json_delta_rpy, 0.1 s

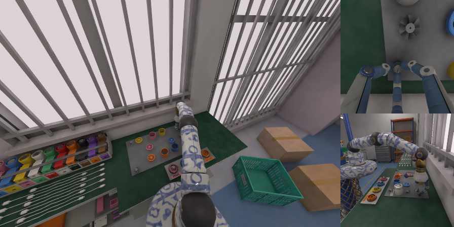R 652 -260 786, 0 0 -100, 50 86 0, 17, tips 0 -16 147, 16 9 147, -14 8 147. Base. Camera 18 115 1549, 70 -32 -63, -42 -91 0

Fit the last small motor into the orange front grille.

{"arm": {"position": {"x": 0.0, "y": 0.0, "z": 0.4}, "grip": 0.00, "thumb": {"thumb_x": 0.0, "thumb_y": 2.0, "thumb_z": -1.2}, "index": {"index_x": -3.1, "index_y": -1.6, "index_z": -2.1}, "middle": {"middle_x": 3.1, "middle_y": -1.5, "middle_z": -1.8}}}
